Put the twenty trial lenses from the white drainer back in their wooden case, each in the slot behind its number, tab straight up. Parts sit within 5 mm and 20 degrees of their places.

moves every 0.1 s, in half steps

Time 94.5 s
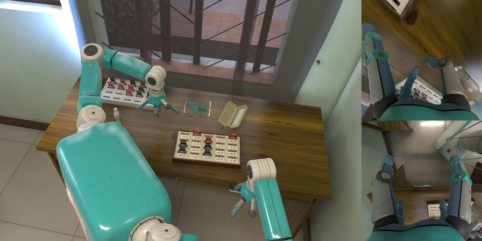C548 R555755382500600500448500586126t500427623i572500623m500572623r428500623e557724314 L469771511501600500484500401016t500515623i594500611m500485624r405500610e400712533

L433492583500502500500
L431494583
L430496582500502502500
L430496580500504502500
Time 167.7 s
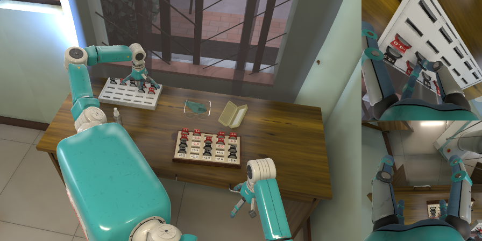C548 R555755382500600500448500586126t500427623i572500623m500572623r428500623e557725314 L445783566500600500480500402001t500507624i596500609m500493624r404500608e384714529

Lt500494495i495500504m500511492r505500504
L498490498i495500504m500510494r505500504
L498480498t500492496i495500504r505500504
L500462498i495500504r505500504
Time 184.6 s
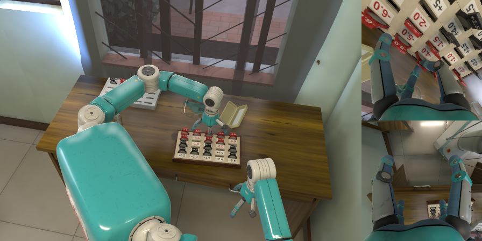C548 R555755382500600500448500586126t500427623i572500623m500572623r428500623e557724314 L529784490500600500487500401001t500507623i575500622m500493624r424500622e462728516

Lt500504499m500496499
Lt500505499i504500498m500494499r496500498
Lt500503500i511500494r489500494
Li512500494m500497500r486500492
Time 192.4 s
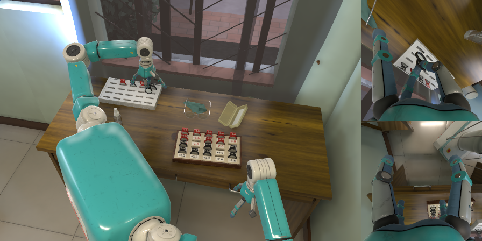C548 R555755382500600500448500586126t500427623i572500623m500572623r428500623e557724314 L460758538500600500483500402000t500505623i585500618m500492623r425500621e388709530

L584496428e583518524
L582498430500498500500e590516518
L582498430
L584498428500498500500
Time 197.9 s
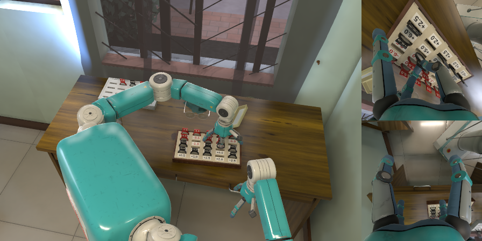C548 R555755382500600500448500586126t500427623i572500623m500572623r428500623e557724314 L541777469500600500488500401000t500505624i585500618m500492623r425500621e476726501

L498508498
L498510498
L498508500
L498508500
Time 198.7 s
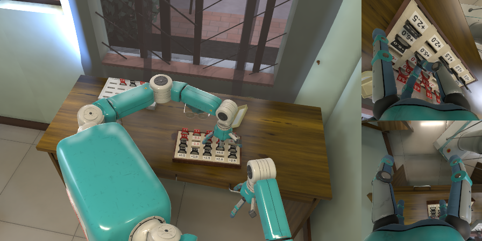C548 R555755382500600500448500586126t500427623i572500623m500572623r428500623e557724314 L541782469500600500488500401000t500505624i585500618m500492623r425500621e476728501

L498506502
hold
hold
hold
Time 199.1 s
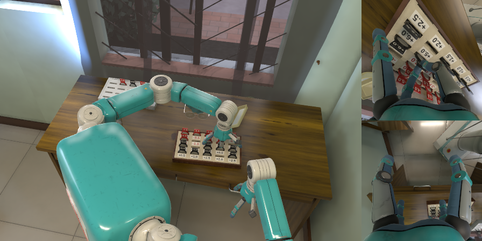C548 R555755382500600500448500586126t500427623i572500623m500572623r428500623e557724314 L541783469500600500488500401000t500505624i585500618m500492623r425500621e476729501

Lt500496497m500506497
Lt500499500m500501500
Lt500501500m500499500
Lt500502500m500497500
Lt500504499m500496499
Lt500507499i503500498m500494499r495500498
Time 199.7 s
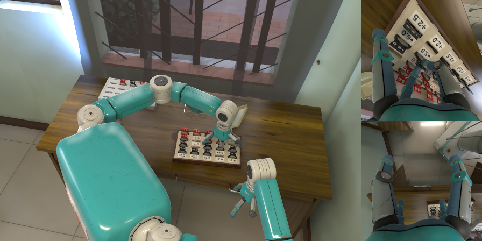C548 R555755382500600500448500586126t500427623i572500623m500572623r428500623e557724314 L541783469500600500488500401005t500508624i585500618m500490623r425500621e476729501

Li506500496m500497500r487500493
Lt500503500r486500492
L498494498t500503500i504500497m500498500r489500493
L498486498t500502500i503500497r491500494
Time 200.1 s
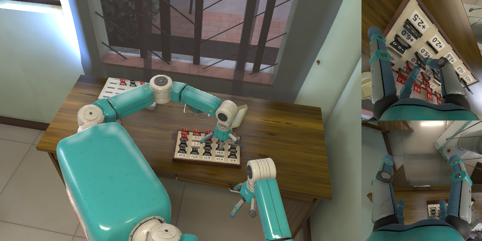C548 R555755382500600500448500586126t500427623i572500623m500572623r428500623e557724314 L541783469500600500488500401014t500514623i589500615m500486623r411500614e476729501

L496474501i503500497r493500495
L491462506i504500497r495500496
L481460517
L464466531500502500500
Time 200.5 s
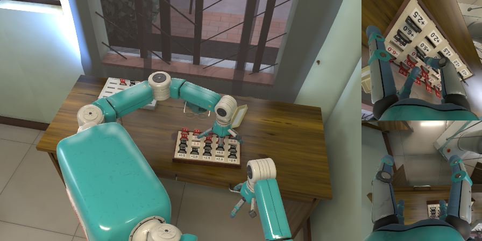C548 R555755382500600500448500586126t500427623i572500623m500572623r428500623e557724314 L539776471500600500488500401017t500515623i591500613m500485623r405500609e474725503

L447476545i503500497
L429484559i503500497
L419490568i503500497
L414494573
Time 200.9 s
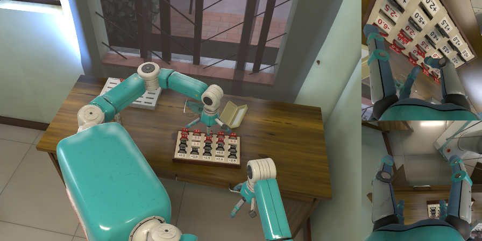C548 R555755382500600500448500586126t500427623i572500623m500572623r428500623e557724314 L527773481500600500487500401017t500515623i592500612m500485623r404500609e461724517

L414494575500502500500i505500495
L414494575
L414492573498502502500i503500497
L414492573i503500497
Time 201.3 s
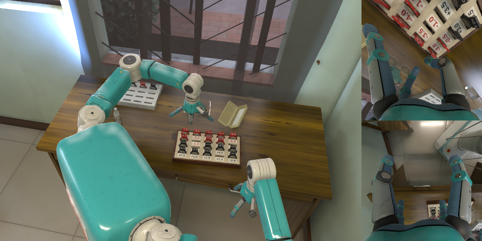C548 R555755382500600500448500586126t500427623i572500623m500572623r428500623e557724314 L507772500500600500486500401017t500515623i593500611m500485623r404500609e440723529

L414492575500502500500
L412492573500502500500
L414492573
L414494575500502502500
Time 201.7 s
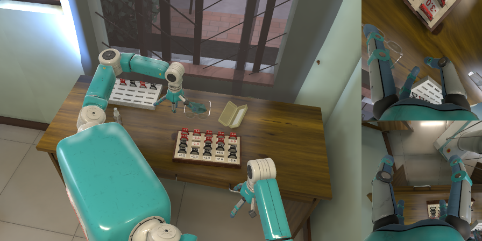C548 R555755382500600500448500586126t500427623i572500623m500572623r428500623e557724314 L488771516500600500484500401017t500515623i592500612m500485623r404500609e418720535

L414494575
L414494573500502500500
L414494573
L413496575500502500500
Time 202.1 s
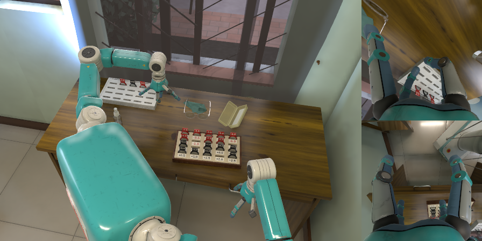C548 R555755382500600500448500586126t500427623i572500623m500572623r428500623e557724314 L470770533500600500483500401017t500515623i592500612m500485623r404500609e397716533

L414496575
L414496575
L416498572500502500500
L413498575
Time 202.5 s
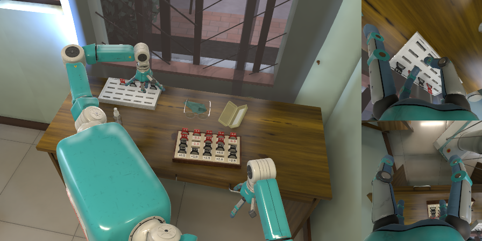C548 R555755382500600500448500586126t500427623i572500623m500572623r428500623e557724314 L451770549500600500482500402017t500515623i592500612m500485623r404500609e382710528

L414498575
L414498575500502502500
L418498572
L423498567500502500500
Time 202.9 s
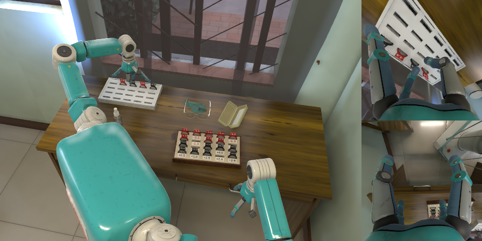C548 R555755382500600500448500586126t500427623i572500623m500572623r428500623e557724314 L435770564500600500481500402017t500515623i592500612m500485623r404500609e375706523

L431500559
L445502547
L459506534
L474510520
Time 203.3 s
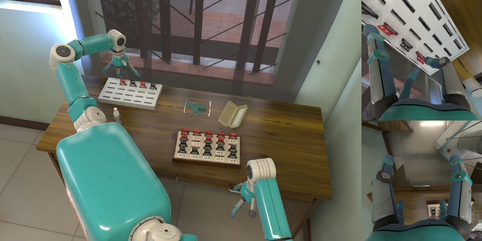C548 R555755382500600500448500586126t500427623i572500623m500572623r428500623e557724314 L420771576500600499480499402017t500515623i592500612m500485623r404500609e374706522

L486510511
L495506505
hold
L500498498
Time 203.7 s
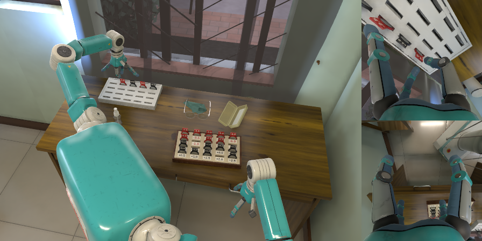C548 R555755382500600500448500586126t500427623i572500623m500572623r428500623e557724314 L419773578500600500480500402017t500515623i592500612m500485623r404500609e374706523

hold
hold
L501502504
L500510510
L500520510
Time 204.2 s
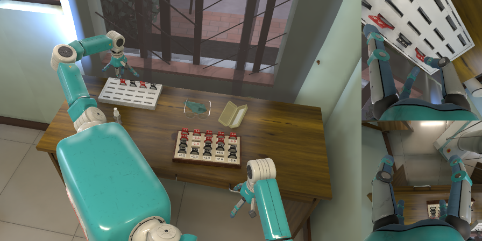C548 R555755382500600500448500586126t500427623i572500623m500572623r428500623e557724314 L419775579500600500480500402017t500515623i592500612m500485623r404500609e375707523

L500526508t500496500m500503500
L501530506t500495500m500504500
L500532502t500495500m500504500
L500526500t500495500m500504500
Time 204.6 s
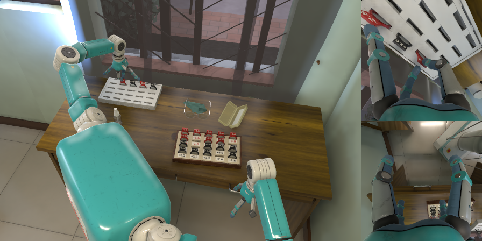C548 R555755382500600500448500586126t500427623i572500623m500572623r428500623e557724314 L419782580500600500480500402009t500510623i592500612m500488623r404500609e376709525

L498516498t500495500m500505500
Lt500495500
L500500498t500495500m500505500
Lt500499499m500502499
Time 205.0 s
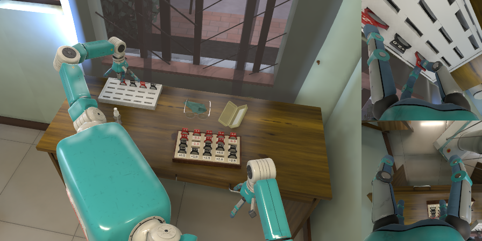C548 R555755382500600500448500586126t500427623i572500623m500572623r428500623e557724314 L419784580500600500480500402001t500506624i592500612m500491624r404500609e376710525

Lt500496497i503500497m500507496r501500500
Lt500493495i499500500m500511493r504500503
L500490500i497500502m500510494r506500505
L500478500i496500503r506500504
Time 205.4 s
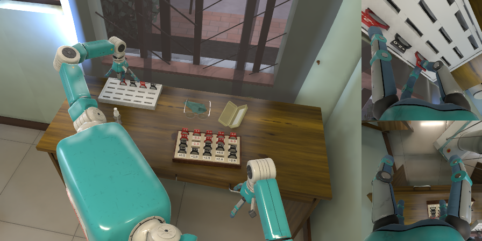C548 R555755382500600500448500586126t500427623i572500623m500572623r428500623e557724314 L419783580500600500480499402000t500506623i588500616m500493623r411500615e376710525

L500462500i497500502m500509495r504500503
L500448498
L505436493r501500500
L513432485
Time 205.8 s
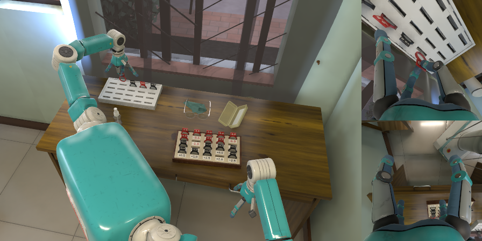C548 R555755382500600500448500586126t500427623i572500623m500572623r428500623e557724314 L420771579500600500480500402000t500506623i583500619m500493623r416500618e375707524

L526444471i502500499
L540460458
L555474442
L566480430500498500500
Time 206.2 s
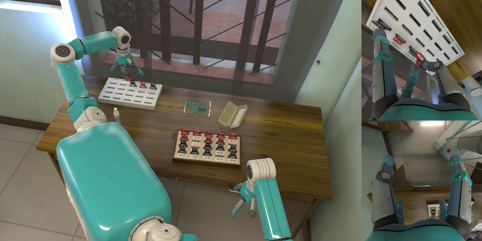C548 R555755382500600500448500586126t500427623i572500623m500572623r428500623e557724314 L430764569500600500480500402000t500506623i584500618m500493623r419500620e375705523

L573484424
L574484422500498500500
L576482421
L574480422500498500500e533510519
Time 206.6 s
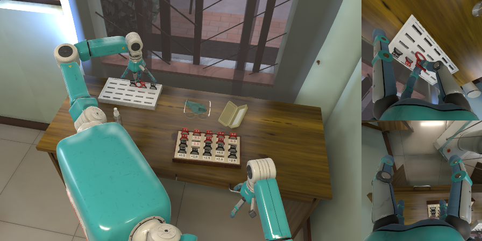C548 R555755382500600500448500586126t500427623i572500623m500572623r428500623e557724314 L445761554500600500481500402000t500506623i585500618m500493623r419500620e378707525

L575480423
L574482422500498498500
L574490422
L574492422500498500500
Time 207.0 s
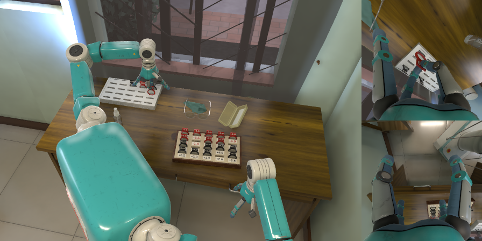C548 R555755382500600500448500586126t500427623i572500623m500572623r428500623e557724314 L463758535500600500483500401000t500506623i585500618m500493623r419500620e389710530

L576496421500498500500e579516521
L576500421
L574506422500498500500
L574512422
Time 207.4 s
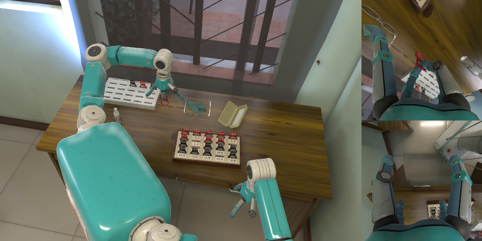C548 R555755382500600500448500586126t500427623i572500623m500572623r428500623e557725314 L480759518500600501484501401000t500506623i585500618m500493623r419500620e408714534

L574514422500498498500
L574514422
L575512423500498500500
L574512422500498500500e599508477
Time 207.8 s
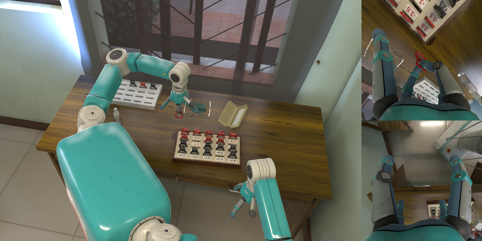C548 R555755382500600500448500586126t500427623i572500623m500572623r428500623e557725314 L495762503500600500486500401000t500506623i585500618m500493623r419500620e430719532

L571510426500498498500
L566508430500498498500
L556512440
L545518453
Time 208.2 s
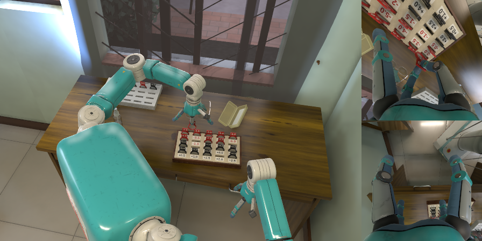C548 R555755382500600500448500586126t500427623i572500623m500572623r428500623e557724314 L510766487500600500487500401000t500506623i585500618m500493623r419500620e448720525

L529528467
L516538480
L506536490
L502528498
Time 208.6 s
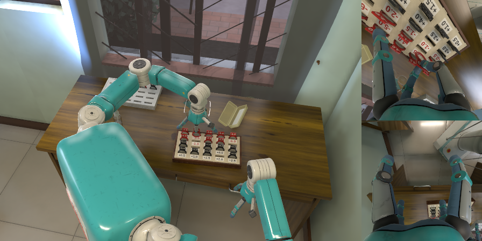C548 R555755382500600500448500586126t500427623i572500623m500572623r428500623e557725314 L514773483500600500487500401000t500506623i585500618m500493623r419500620e453724523

L498516498
hold
hold
L500496500
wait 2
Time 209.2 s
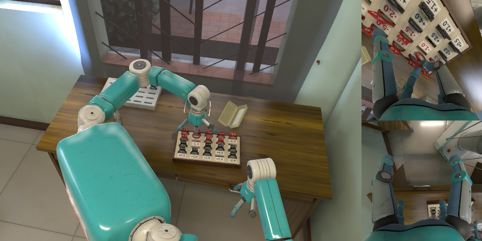C548 R555755382500600500448500586126t500427623i572500623m500572623r428500623e557725314 L514775483500600500487500401000t500506623i585500618m500493623r419500620e453726523

hold
L500500498
L499504496
L499508496500498500500
L499508496
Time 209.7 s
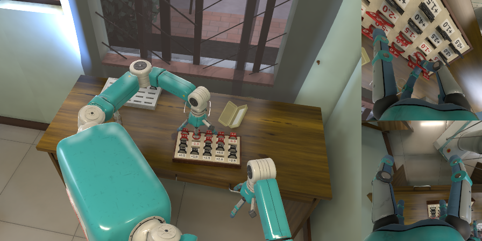C548 R555755382500600500448500586126t500427623i572500623m500572623r428500623e557725314 L514776483500600500487500401000t500506623i585500618m500493623r419500620e454726522

L500508498
L500508498
L498508500
L498508500
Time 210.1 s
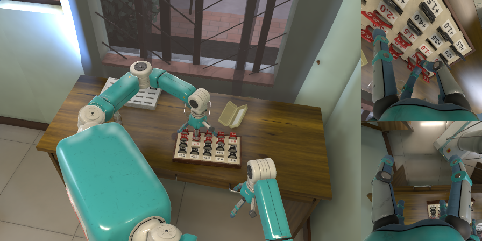C548 R555755382500600500448500586126t500427623i572500623m500572623r428500623e557725314 L514779482500600500488500401000t500506623i585500618m500493623r419500620e454728522

L498508500
L500508498
L500510498
L498510498
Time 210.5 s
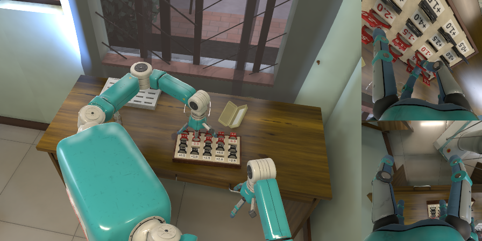C548 R555755382500600500448500586126t500427623i572500623m500572623r428500623e557724314 L514782482500600500488500401000t500506623i585500618m500493623r419500620e454729522

L498508498
L498508500
L498508500
L498506500
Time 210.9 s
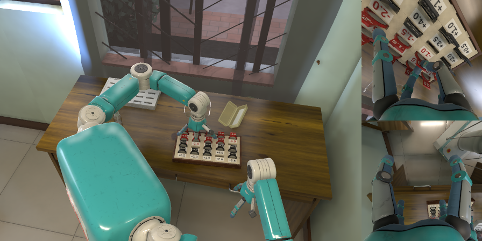C548 R555755382500600500448500586126t500427623i572500623m500572623r428500623e557725314 L514784483500600500488500401000t500506623i585500618m500493623r419500620e454730523

L500500498
hold
hold
Lt500494497m500508496
Lt500497499m500504498r498500499
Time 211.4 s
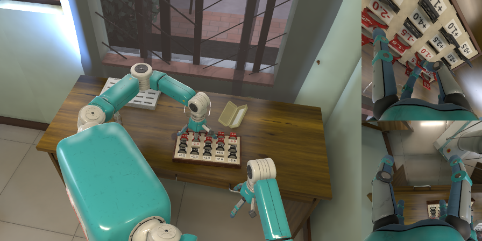C548 R555755382500600500448500586126t500427623i572500623m500572623r428500623e557725314 L514784482500600500488500401000t500506623i585500618m500493623r419500620e454730522

Lt500501500m500499500r499500500
Lt500502500m500498500
Lt500503500m500497500
Lt500504500m500496500r501500500
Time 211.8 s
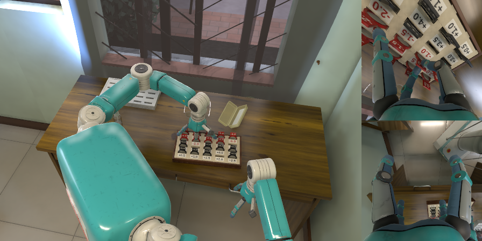C548 R555755382500600500448500586126t500427623i572500623m500572623r428500623e557725314 L514784482500600500488500401004t500508623i585500618m500490623r419500620e454730522

Lt500505500i502500499r498500499
Li505500496r491500494
Li504500497r490500493
L498492500t500503500i509500493m500497500r491500493
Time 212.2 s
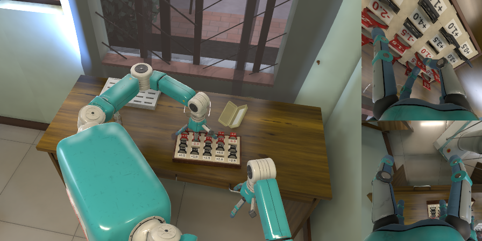C548 R555755382500600500448500586126t500427623i572500623m500572623r428500623e557725314 L514784482500600500488500401012t500513623i586500617m500487623r412500615e454730522

L498482500r494500495
L497468503i506500495r494500495
L491458506t500501500i503500497r495500496
L480460519i503500497
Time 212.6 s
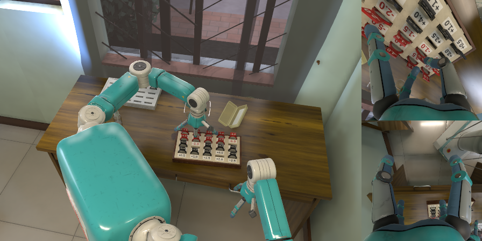C548 R555755382500600500448500586126t500427623i572500623m500572623r428500623e557724314 L514779483500600500488500401016t500515623i592500613m500485623r409500613e453728523

L465470537i503500497
L450480552r497500497
L437486568500502500500r497500497
L429490578
